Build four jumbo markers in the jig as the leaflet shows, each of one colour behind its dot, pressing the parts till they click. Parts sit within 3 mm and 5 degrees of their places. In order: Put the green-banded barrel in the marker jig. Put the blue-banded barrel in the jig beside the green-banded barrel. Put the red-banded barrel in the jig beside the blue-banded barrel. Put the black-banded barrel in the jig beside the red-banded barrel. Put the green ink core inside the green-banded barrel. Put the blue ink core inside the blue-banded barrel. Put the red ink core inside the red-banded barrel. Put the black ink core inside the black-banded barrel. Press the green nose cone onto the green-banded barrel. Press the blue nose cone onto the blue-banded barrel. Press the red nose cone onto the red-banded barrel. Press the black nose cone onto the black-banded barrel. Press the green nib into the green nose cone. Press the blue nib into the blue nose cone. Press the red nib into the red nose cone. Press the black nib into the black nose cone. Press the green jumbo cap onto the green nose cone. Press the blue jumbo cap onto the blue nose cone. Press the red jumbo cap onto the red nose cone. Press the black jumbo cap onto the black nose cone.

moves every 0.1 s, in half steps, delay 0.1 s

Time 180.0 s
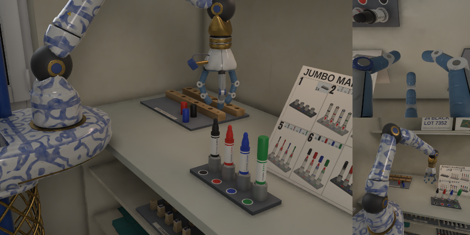C521 R527593526500600499497501600042t500471646i525514646m475514646e457498553

R467524609
R467522609
R468522607
R468522607e474502539
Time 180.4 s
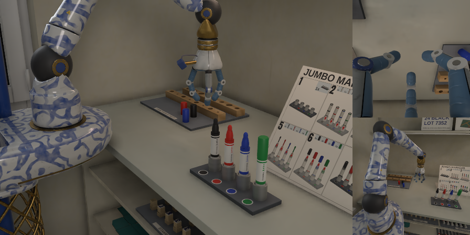C521 R520598552500600499497501600042t500471646i525514646m475514646e449496562

R466524606e475506541
R466526606e480510541
R467530604e484514541
R472540598e492520543
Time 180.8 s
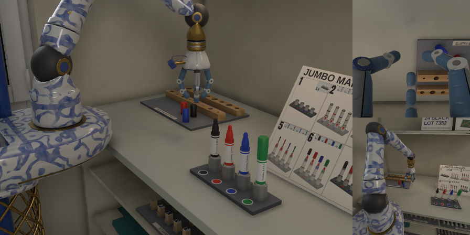C521 R513604575500600499497501600042t500471646i525514646m475514646e444498572

R475550583e499524544
R483550554
R490542529
R498524508
